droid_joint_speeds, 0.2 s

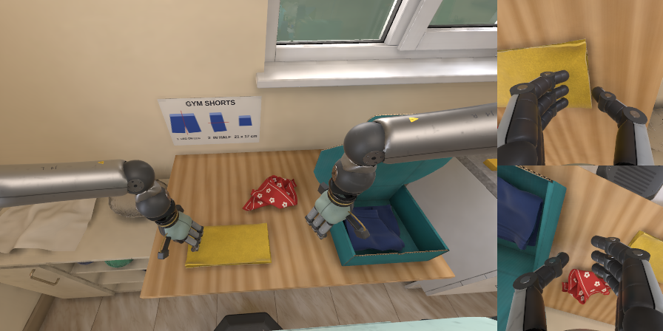R joints 110 49 -122 134 -72 -4 56, 386 -243 164, 3 -6 -100, -43 90 -7, 31, tips 0 -25 145, 23 24 147, 0 24 147, -23 24 147. L joints 84 47 -110 119 -63 -11 57, 402 175 58, -3 -13 -99, 20 97 -14, 32, tips 0 26 145, 23 -24 147, 0 -24 147, -23 -24 147. Torso joints 830. Base. Camera 133 -5 715, 66 -4 -75, -6 -100 0

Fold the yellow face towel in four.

[0.07, 0.22, -0.01, -0.05, -0.13, 0.05, 0.34, 0.75, 0.000, 0.000, 0.000, 0.000, 0.000, 0.000, 0.000, 0.000, 0.000, 0.000, 0.000, 0.000, -0.18, -0.01, 0.05, -0.07, 0.12, -0.18, 0.54, 0.75, 0.000, 0.000, 0.000, 0.000, 0.000, 0.000, 0.000, 0.000, 0.000, 0.000, 0.000, 0.000, 0.000, 0.000, 0.000, 0.00]
